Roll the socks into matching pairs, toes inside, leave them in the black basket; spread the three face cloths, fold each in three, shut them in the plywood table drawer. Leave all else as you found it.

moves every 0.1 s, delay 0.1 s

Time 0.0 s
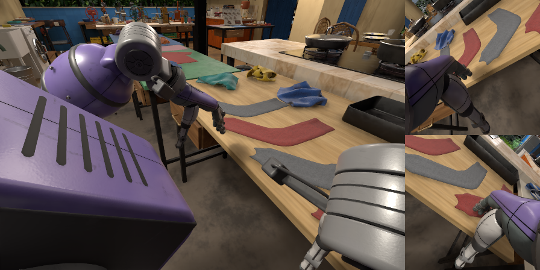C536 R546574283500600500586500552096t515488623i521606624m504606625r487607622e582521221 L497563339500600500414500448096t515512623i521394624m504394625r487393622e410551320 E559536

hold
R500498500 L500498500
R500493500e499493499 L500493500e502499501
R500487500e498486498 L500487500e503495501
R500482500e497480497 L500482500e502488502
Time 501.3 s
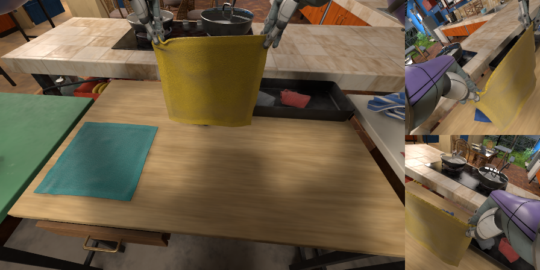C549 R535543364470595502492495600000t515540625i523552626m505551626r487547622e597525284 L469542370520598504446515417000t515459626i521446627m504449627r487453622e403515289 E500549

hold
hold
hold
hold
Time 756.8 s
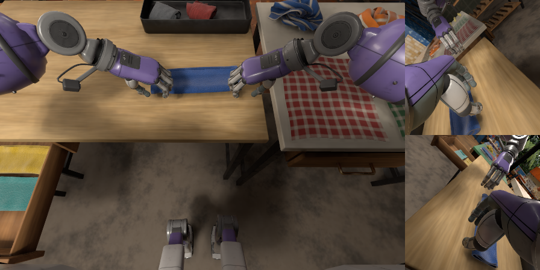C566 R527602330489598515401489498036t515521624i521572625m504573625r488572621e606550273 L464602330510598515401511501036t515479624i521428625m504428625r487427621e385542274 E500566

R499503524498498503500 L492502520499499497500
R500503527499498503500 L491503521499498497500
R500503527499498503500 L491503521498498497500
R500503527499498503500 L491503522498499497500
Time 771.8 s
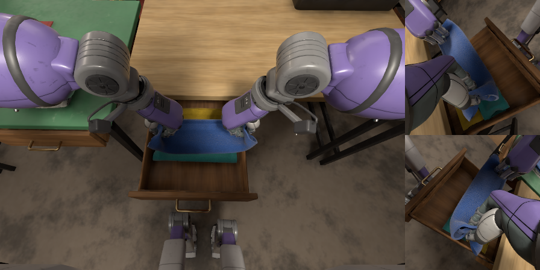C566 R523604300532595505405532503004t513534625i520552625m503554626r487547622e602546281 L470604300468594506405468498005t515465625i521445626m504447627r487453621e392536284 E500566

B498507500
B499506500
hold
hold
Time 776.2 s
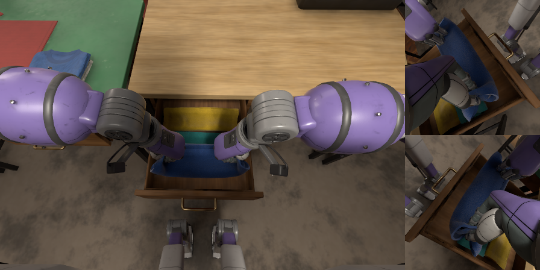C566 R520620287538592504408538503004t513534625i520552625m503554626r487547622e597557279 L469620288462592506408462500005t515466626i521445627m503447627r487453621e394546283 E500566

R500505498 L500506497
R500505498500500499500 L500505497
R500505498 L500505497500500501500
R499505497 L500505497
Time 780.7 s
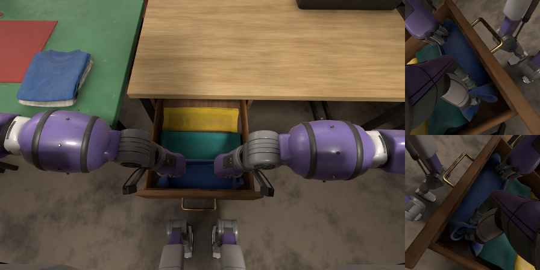C566 R521645281534594504406534503004t514534625i522552626m503553626r487547622e597567272 L468645282467594505406467499005t516466625i522445627m503447627r487453621e395558278 E500566

R501503500500500502500 L499503500500500498500t502473490i497518493
R501503500 L498503500
R501502501
L499501500
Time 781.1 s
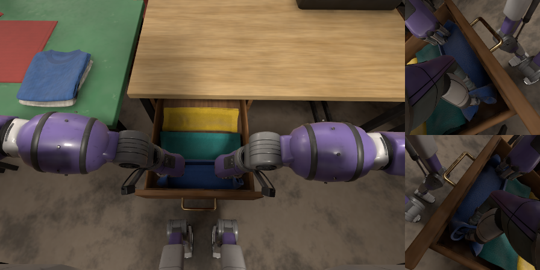C566 R521646282532595504405532503004t514534625i522552626m503553626r487547622e597567271 L468646282469595505405469499004t515466626i519446626m504447628r487453621e395558277 E500566

Lm500512494
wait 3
R501500500
Rt502519493i499493497m501497498r499505501 L499500501500500501500t503480493i501511496m502505496r500495501
R501499500t501503498i499507500m501508500r499515501 Lt502497498i502495500m501491499r499485501
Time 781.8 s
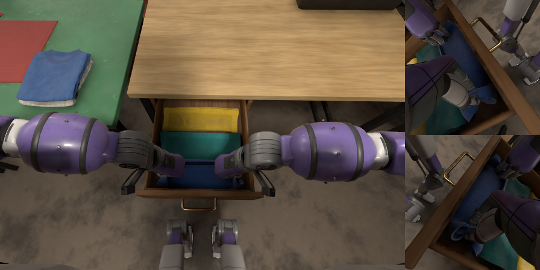C566 R521646282532595504405532503004t514534625i522552626m503553626r487547622e597567271 L468646282469595505405469499004t514466626i519446626m502448627r487453621e395558277 E500566

R501499500500500499500t501490499i499516500m501516500r500525502 L498499500500500501500t501510499i502485500m501483499r498475502
R500498500500500498500t501487499i499517499m500515499r500518500 L499498500500500502500t500513499i501486499m501486499r500483500
R500497500t500486499i500514499m500514499r501510499 L500498500t500514499i501485497m501486498r502491499
R500497500500500499500t500494500i500510499m500508500 L501498500500500501500t500506500i501489498m501490499r502497499
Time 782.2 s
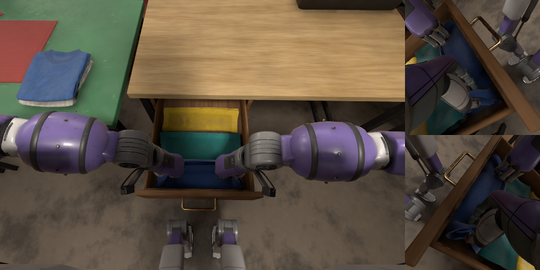C566 R521645281533594504406533503024t515527624i521565625m504567625r487569623e597567272 L467645282467594505406467499024t515473625i521435626m503434626r486431623e395558277 E500566

R499498500t500499501i500506500m500502501 L500498500500500501500t500501500i501491498m501492499
R499498500500500499500t500501501m500498501 L501497500500500502500
R500497501500500498500t500508499i500499500m500499500r500498499 L501497500t500491499i499500501m500501500r500501500
R500497501t501517496i500492499m500497499r500497499 L501498500500500501500t501484497i499507501m500505500
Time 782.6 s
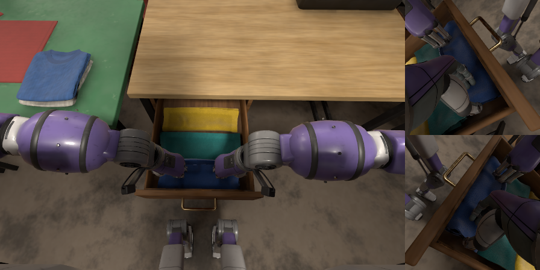C566 R521644281535594504406535503037t515521625i521575625m504573625r487572622e597566272 L467644282465593505406465499040t515478624i522424623m505424624r488429622e395558278 E500566

R499498500500500499500t500499500i500497501m500499500r500501500 L500498500500500501500t500501500i500503502m499503501r500499500
R499499499i500499501 L500498500i500503501m499503501
R499498500500500499500 L500498500500500501500
R500499500 Lm500501500
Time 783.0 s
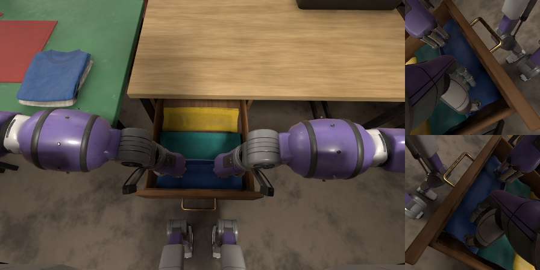C566 R521643282536593504407536503030t515526624i521571625m504571625r487571622e596566273 L468643282464593505407464499032t515474624i521427625m504428625r488428622e396558278 E500566

hold
hold
hold
R499495500 L501495500e501495504
R499489501 L502489499
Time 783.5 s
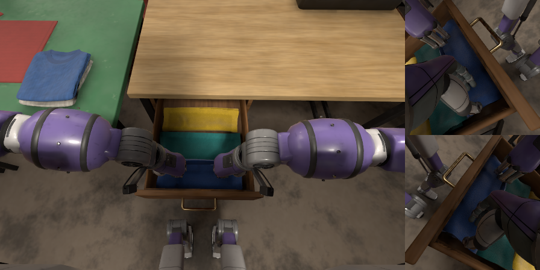C566 R521643282537593504407537503034t515523624i521571625m504571625r487572622e596566273 L468643282463593505407463499034t515477624i521429625m504429625r488428622e396558279 E500566

R499485501 L502485499
R499484501 L502484499
R499482501500500501500 L501483500499500499500
R500480500500500502500e506489503 L499481500499500498500
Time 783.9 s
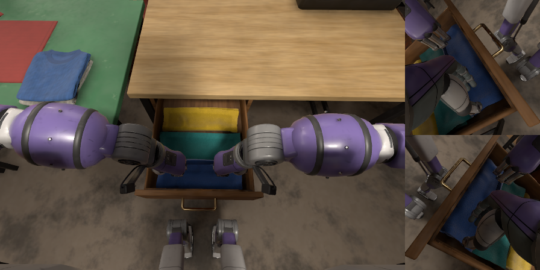C566 R521637282537593504407537503034t515523624i521571625m504571625r487572622e597565274 L469637282463593505407463499034t515477624i521429625m504429625r488428622e395555280 E500566

R501478500500500504500 L498478502500500496500
R503476499500500506500 L497476503500500494500
R504476499500500507500 L495476504500500493500
R505480498500499507500 L494479505500500493500
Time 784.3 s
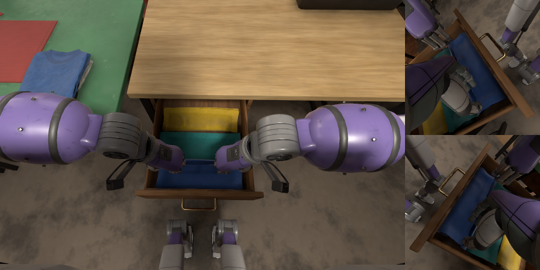C566 R521627282531595504405531503034t515523624i521571625m504571625r487572622e601559273 L468628283469595505405469500034t515477624i521429625m504429625r488428622e390549278 E500566

R504485498501500507500 L492483507500500493500
R504489498501501508500 L490487507500499493500
R504492496501501508500 L488491507500498493500
R505493495502501509500 L486492508500498493500
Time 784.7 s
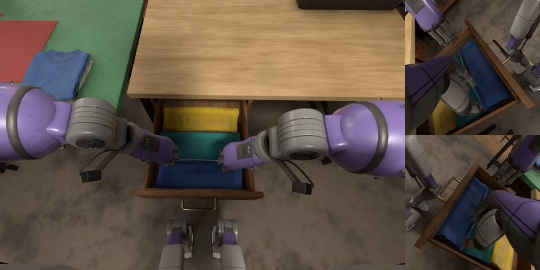C566 R523620281520598505402520504034t515523624i521571625m504571625r487572622e608553268 L465620285479598505402479499034t515477624i521429625m504429625r488428622e383542271 E500566

R505494494502502509500 L484493509500499493500
R504494493502502509500 L482494510500499493500
R504496492502501509500 L482494510500498493500
R504498492502501509500 L482494510500498493500
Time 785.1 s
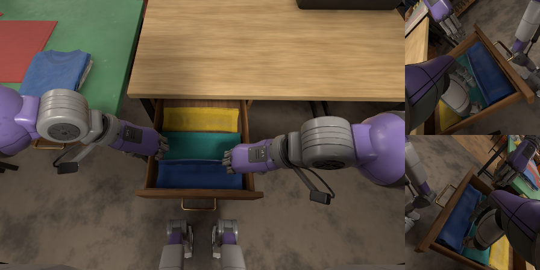C566 R524617279507599508400507506034t515523624i521571625m504571625r487572622e614548259 L459617289490599505401490497034t515477624i521429625m504429625r488428622e377537261 E500566

R503499492502502508500 L484493510500498493500
R503500492502503508500 L485493509500498494500
R503501492502503508500 L485493509500497495500
R502501492502503507500 L486493508501497495500
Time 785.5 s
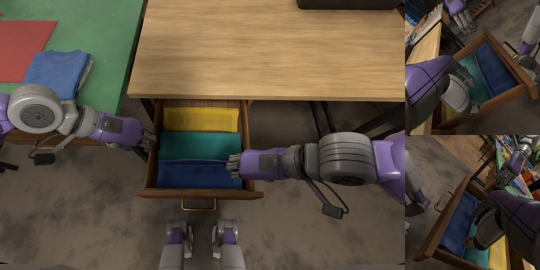C566 R525617275494599511401493509034t515523624i521571625m504571625r487572622e618544250 L452614293500600505400501494034t515477624i521429625m504429625r488428622e374534253 E500566

R502501491502503507500 L487493507501498496500
R501501490503503507500 L488493507500498496500
R501501491503503506500 L489494507500498496500
R501501490502503506500 L488494506500498496500
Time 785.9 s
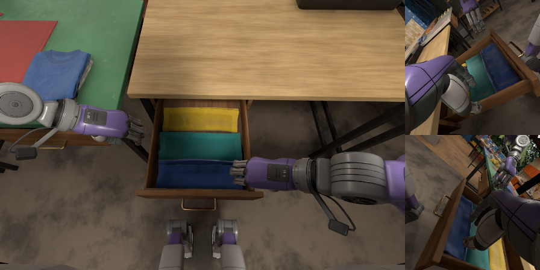C566 R525617271484598516403482513034t515523624i521571625m504571625r487572622e620541243 L446610297507600506401508490034t515477624i521429625m504429625r488428622e372532248 E500566

R500500491502503505500 L489494505500498497500
R500500491502503504500 L491495505501498497500
R500499492501502504500 L492496505501498497500
R500499493501501504500 L493496504500498498500
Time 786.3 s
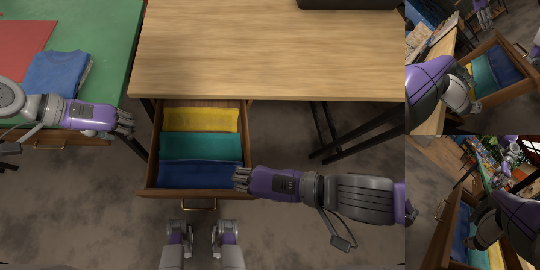C566 R525617267478595520405474517034t515523624i521571625m504571625r487572622e621540238 L442608299512599507402513487034t515477624i521429625m504429625r488428622e371531244 E500566

R500500496501501502500
L498499501
R500500500
L500500500
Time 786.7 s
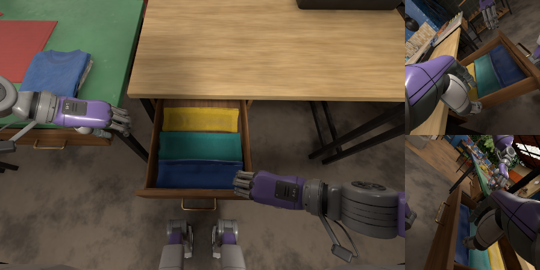C566 R525617265475594521406471518034t515523624i521571625m504571625r487572622e622540236 L440607300514599507402515485034t515477624i521429625m504429625r488428622e371530243 E500566

hold
hold
hold
L501501499
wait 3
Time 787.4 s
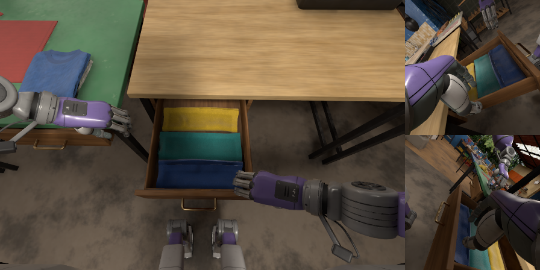C566 R525617265475594521406471518034t515523624i521571625m504571625r487572622e622539236 L440607300514599507402515485034t515477624i521429625m504429625r488428622e371530243 E500566

R501501496502502502500t500506500i500495500m500495500r500495500
R502501490503504503500
R502501487503504503500i500495500m500495500r500494500
R501500488503504503500t500505500i500495500m500495500r500494500
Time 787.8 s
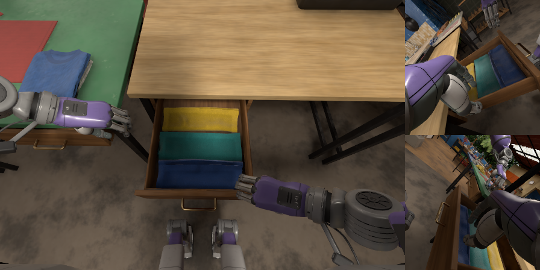C566 R526617263473593524408468521024t515527624i521567625m504567625r487568622e622539233 L440607300514599507402515485034t515477624i521429625m504429625r488428622e371530243 E500566

R502501488503504503500t500504500i500495500m500495500r500494500
R502503487504505504500t500504500i500494500m500495500r500494500
R502504485504505505500t500505500i500494500m500495500r500494500
R502504484505506506500i500494500m500495500r500494500
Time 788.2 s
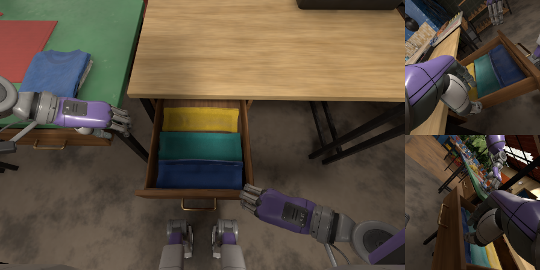C566 R526618258470590531411462525013t515532625i521560626m504561625r487560622e622539228 L440607300514599507402515485034t515477624i521429625m504429625r488428622e371530243 E500566

R502505485506507507500t500505500i500494500m500495500r500494500
R501506487506508507500t500505500i500494500m500495500r500494500
R501507489506508507500t500505500i500494500m500494500
R500509492507508507500t500505500m500495500
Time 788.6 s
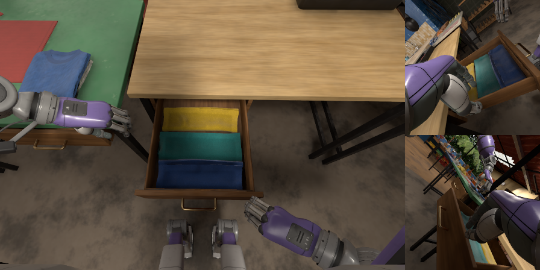C566 R527620252465584542419451531001t515538625i521553626m504555626r487553622e621542224 L440607300514599507402515485034t515477624i521429625m504429625r488428622e371530243 E500566

R499510495507508505500t500503499i500497499m500499499
R497513497507509504500t500510497i499494498m500497499
R495516498507510503500t501513495i499492497m500496498
R493519499507510502500t500505499i500496499m500499500
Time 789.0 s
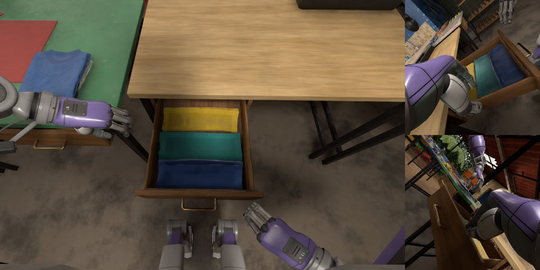C566 R526625251465575556428441535000t515542624i521551626m504551625r487551622e617550216 L440607300514599507402515485034t515477624i521429625m504429625r488428622e371530243 E500566

R492521498507509502500t501503499e479528475
R492522499507509502500i500497499
R494522499506508502500t501503499
R496520501505507502500
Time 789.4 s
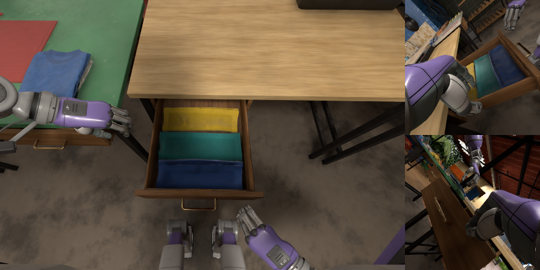C566 R523633251471568568435434538000t515541624i521551626m504550625r487551622e608563205 L440607300514599507402515485034t515477624i521429625m504429625r488428622e371530243 E500566

R497519502503505501500
R499516507502503500500
R500515511
R500510509
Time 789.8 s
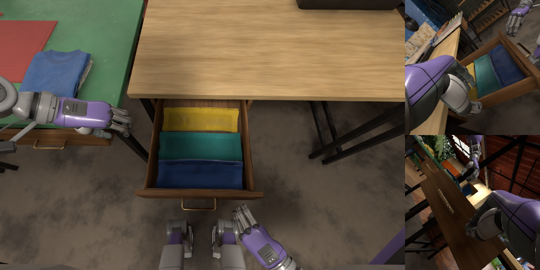C566 R522641253475564573439431539000t515541624i521550626m504550625r487551622e601571202 L440607300514599507402515485034t515477624i521429625m504429625r488428622e371530243 E500566

Ri500499499
Rt500503499
R500500500
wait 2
Ri500501500
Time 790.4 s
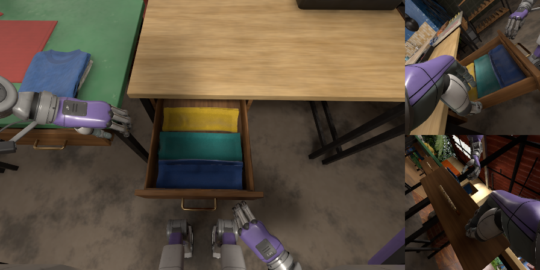C566 R522643254475564573439431539000t514540625i521549625m504550625r487551622e600573203 L440607300514599507402515485034t515477624i521429625m504429625r488428622e371530243 E500566

hold
Rt501503499
hold
Rt501504498
Rm500499500
hold
Rt501505499
R500500501
R500500503
R500500504
R500500504t500504499
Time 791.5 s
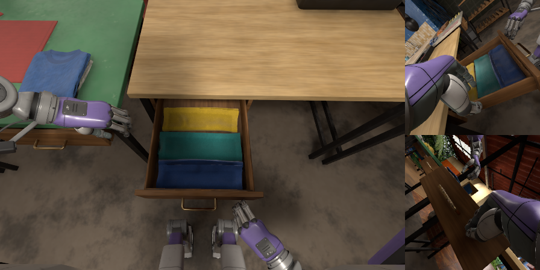C566 R522643255475564573439431539000t514540624i521549625m504550625r487551622e600573204 L440607300514599507402515485034t515477624i521429625m504429625r488428622e371530243 E500566

R501500505
R501500506t500503499
R501500508
R501500511
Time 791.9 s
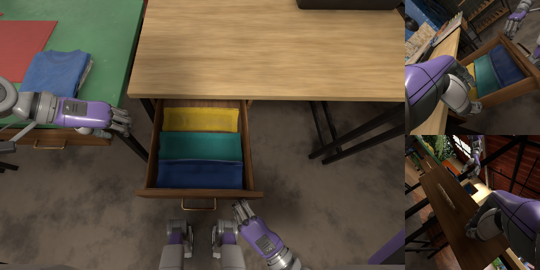C566 R522643257475564573438432539000t514540624i521549625m504550625r488548620e600573204 L440607300514599507402515485034t515477624i521429625m504429625r488428622e371530243 E500566

R501501514t501504498
R502501516
R502501520
R502501521
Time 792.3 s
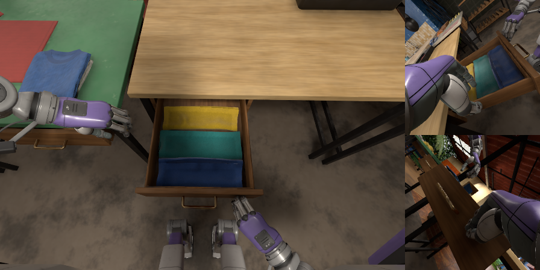C566 R522643260475564573438432539000t514540624i521549625m504550625r489544618e600574206 L440607300514599507402515485034t515477624i521429625m504429625r488428622e371530243 E500566

R502501522
R502501521
R503501521
R503501521
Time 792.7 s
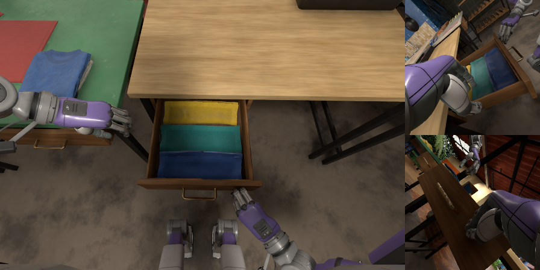C566 R522643266475564573438432539000t514540624i521549625m504550625r489543618e600575208 L440607300514599507402515485034t515477624i521429625m504429625r488428622e371530243 E500566

R503501522i501501500
R502501522
R502501522
R502501522
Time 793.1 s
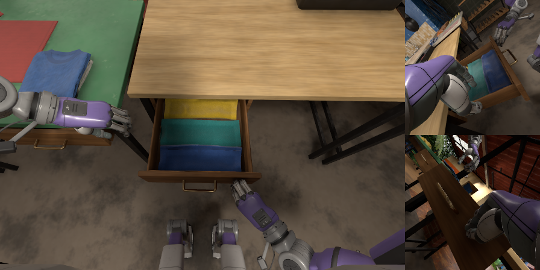C566 R522643272475564573438432539000t514540624i522549625m504550625r489543618e600576210 L440607300514599507402515485034t515477624i521429625m504429625r488428622e371530243 E500566

R502501521
R503501521
R503501521e499504506
R502501522
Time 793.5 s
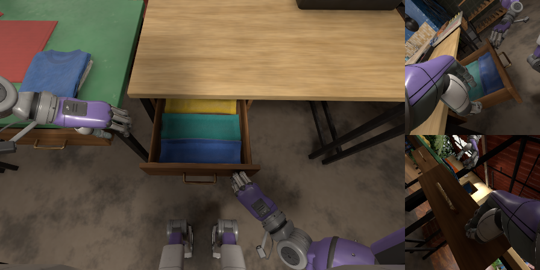C566 R522643279475564573438432539000t514540624i522549625m504550625r489543618e600577213 L440607300514599507402515485034t515477624i521429625m504429625r488428622e371530243 E500566

R502501521
R502501521
R502501522
R502501521
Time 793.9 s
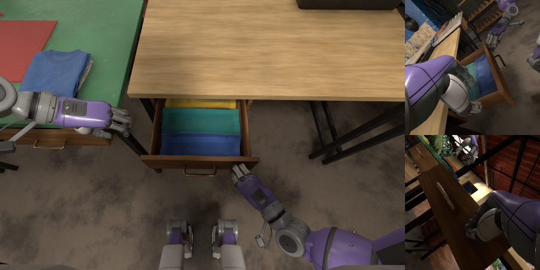C566 R522642284475564573438432539000t514540624i522549625m504550625r489543617e599578214 L440606300514599507402515485034t515477624i521429625m504429625r488428622e371530243 E500566

R502501521
R502501521
R502501521
R502501521
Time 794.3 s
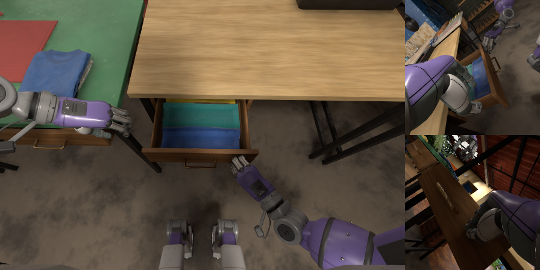C566 R523642290475564573438431539000t514540624i522549625m504550625r489543617e599580217 L440606300514599507402515485034t515477624i521429625m504429625r488428622e371530243 E500566

R502501522
R502501522
R502501521
R502501521
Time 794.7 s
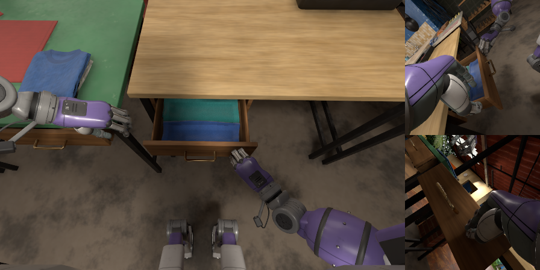C566 R523642296475564573439431539000t514540624i522549625m504550625r489543617e598581220 L440606300514599507402515485034t515477624i521429625m504429625r488428622e371530243 E500566

R502501521
R502501521
R502501521
R502501521
